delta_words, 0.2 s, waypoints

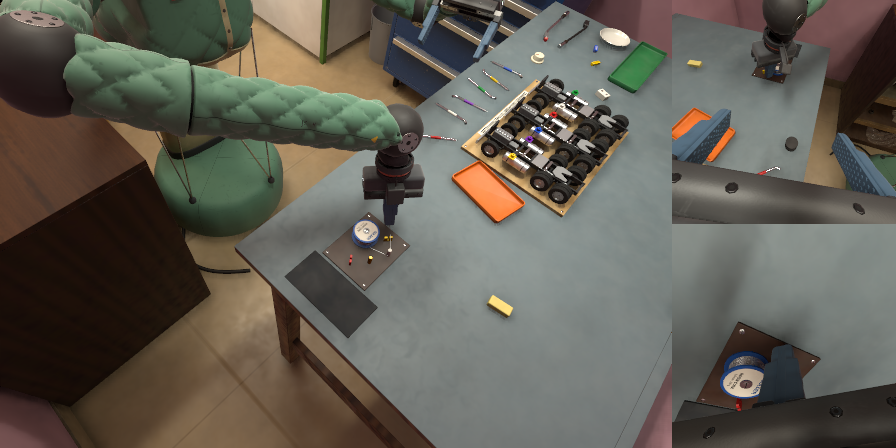R 163 697 453, 10 97 -23, 99 -9 4, 0. L 266 488 737, -40 60 -70, -81 13 57, 110. Camera 1532, 6 85 53, 100 -7 0

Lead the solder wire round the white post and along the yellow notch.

R left 8 away 1 ccw 6 tipleft 1 L right 0 tipaway 0
